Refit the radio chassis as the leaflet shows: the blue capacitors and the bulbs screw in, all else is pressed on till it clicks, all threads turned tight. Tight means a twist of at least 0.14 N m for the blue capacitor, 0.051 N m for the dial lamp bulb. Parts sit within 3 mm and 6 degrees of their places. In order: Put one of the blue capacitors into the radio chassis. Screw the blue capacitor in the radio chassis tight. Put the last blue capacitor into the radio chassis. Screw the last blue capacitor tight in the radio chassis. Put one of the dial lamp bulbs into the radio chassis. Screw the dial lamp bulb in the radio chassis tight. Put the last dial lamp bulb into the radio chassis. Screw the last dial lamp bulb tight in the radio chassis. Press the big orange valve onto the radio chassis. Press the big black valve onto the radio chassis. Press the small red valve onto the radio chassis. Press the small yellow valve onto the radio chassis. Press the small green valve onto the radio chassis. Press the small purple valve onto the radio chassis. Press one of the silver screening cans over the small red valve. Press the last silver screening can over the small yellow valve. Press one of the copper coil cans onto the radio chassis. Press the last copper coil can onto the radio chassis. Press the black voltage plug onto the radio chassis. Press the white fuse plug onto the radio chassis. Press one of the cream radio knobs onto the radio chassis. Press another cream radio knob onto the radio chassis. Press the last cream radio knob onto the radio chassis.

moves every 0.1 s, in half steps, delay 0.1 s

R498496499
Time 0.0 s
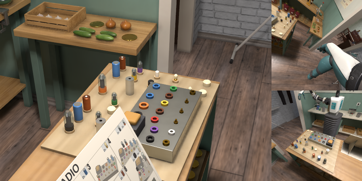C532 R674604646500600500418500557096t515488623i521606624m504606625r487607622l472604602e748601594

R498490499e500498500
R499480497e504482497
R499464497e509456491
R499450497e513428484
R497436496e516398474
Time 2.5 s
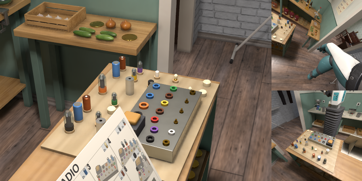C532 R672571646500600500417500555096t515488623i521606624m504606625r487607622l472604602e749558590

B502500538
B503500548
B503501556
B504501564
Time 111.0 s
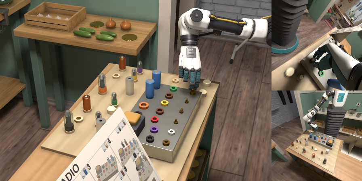C532 R553689574499600500506500400011t515534625i524560626m506560625r490540566l479539559e627641582

Rt500501499i500499499m500495500
Rm500495500
Rm500495500
Rt501506499i499497500m500499500
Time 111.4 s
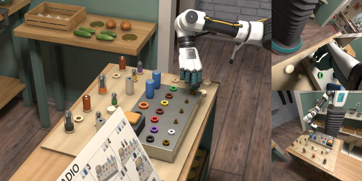C532 R553690573499600500515500401008t514534625i524559625m506555626r490540566l479539559e622642579

Rt502511497i499494499m500498498r500501498l500500499
Rt502514496i499493498m500497497r500500497l500500497
Rl501500497
Rt502512497r500500497
R502496496500512500500r500500497l501501498
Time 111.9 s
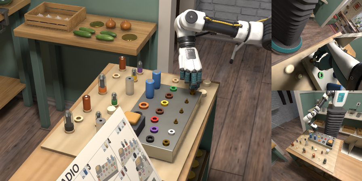C532 R553690573500600500515500401006t514536624i524558625m506555625r490540563l479539557e622642579

R502496496500530500500l500500498
R503496499500562500500r500500497l500500498
R503498499500590500500t503512496m499496498l500500498
R503496499500602500500t503513496i498493498r500501497l500501498
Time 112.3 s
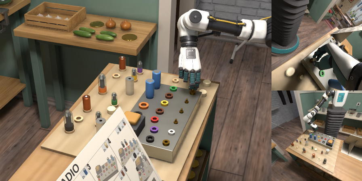C532 R553690574500600500495500400005t514536625i525558625m506555625r490540561l479539555e628641583

R502496496500602500500t503515495i498491498m499495498l500501498
R500496496499598502500i498491497r500501498
R501498494501596503500m500496498l500501499
R498498495501594503500t504515495r499501499l500501499
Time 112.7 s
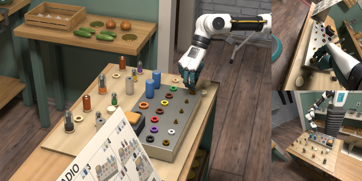C532 R553690574501600501434501425004t513537624i525558626m505553624r490541558l479540552e646635592

R498496495502592501500r499501499
R498496495500594500500
R496496494502598501500
R496496495502606501500t505515495m500497499r500501499
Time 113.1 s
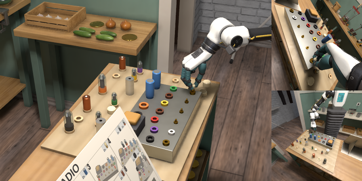C532 R553690574501600500403501478004t513537624i525558625m506553624r490542557l478541551e656641587

R496496495502612501500
R496496495502612501500
R495496497502612501500
R493496496503612499500
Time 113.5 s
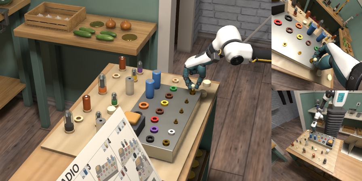C532 R554690574500600499417501555004t513536624i525558625m506553624r490542556l478541551e651661556

R493496496503612499500
R493496496501610498500
R494496499501610498500t506516495i497492497m500498499
R494496499501610498500
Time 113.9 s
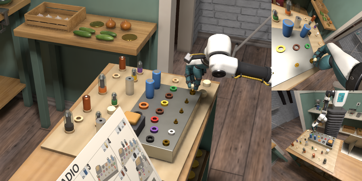C532 R554690573500600499467501594004t512536624i525557625m506553624r490542556l478541551e639663541

R494494499503588499500
R494494499503562499500t505513496i499493498m500499499
R495496502501532498500t502505499i500497499m500499500
Rt500499500i500501500m500501500
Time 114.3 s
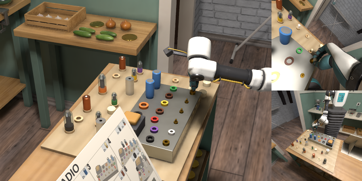C532 R553690573500600499526501597004t512536625i524558625m505553624r490542556l478541551e624660536

R495496502500490500500t500497500i500503500m500503500
R496498500502470501500t501495500i500505500m500505500
R496498500500438500500t503494500i500507500m501510501r500498503l501498502
R499498497500410500500i500504500m501509501r500498506l500498505
